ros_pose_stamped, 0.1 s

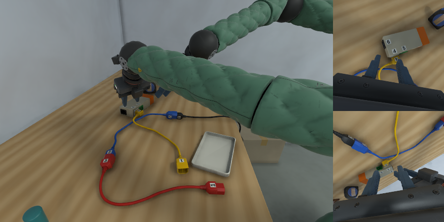R 1022 87 123, 62 7 -78, 20 95 24, 44. L 1139 111 91, 38 -42 -82, -64 -76 9, 39. Camera 837 643 351, 26 -85 -46, -96 -29 -1
right_pose: {position: {x: 1.0216, y: 0.0865, z: 0.1225}, orientation: {x: 0.134, y: 0.935, z: 0.085, w: 0.318}}
right_gripper: {position: 0.0444}
left_pose: {position: {x: 1.1385, y: 0.1111, z: 0.0913}, orientation: {x: 0.902, y: -0.314, z: 0.260, w: 0.142}}
left_gripper: {position: 0.0395}

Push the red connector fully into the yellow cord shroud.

right_pose: {position: {x: 1.0092, y: 0.0947, z: 0.1257}, orientation: {x: 0.179, y: 0.940, z: 0.123, w: 0.262}}
left_pose: {position: {x: 1.1245, y: 0.1356, z: 0.0961}, orientation: {x: 0.927, y: -0.247, z: 0.246, w: 0.138}}
